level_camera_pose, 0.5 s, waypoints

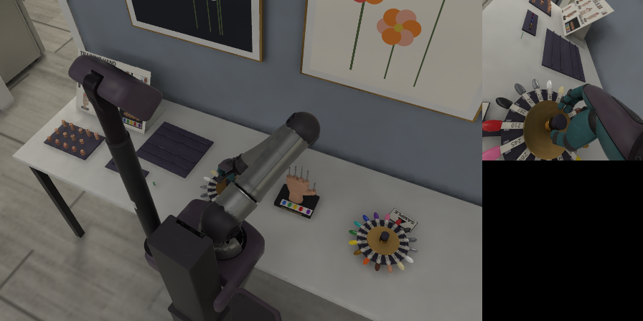R -111 1405 1040, 0 100 0, -60 0 80, 40, tips 15 19 124, 23 74 125, 6 74 125, -10 40 66, -21 39 60. Base. Camera 1501, -3 78 63, 100 4 0
R472851510500600500440500580040t500500500i500500500m500500500r500500500l500500500 B500500500

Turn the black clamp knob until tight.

R473851510500600500404500474041m500501500r500500499l501500500
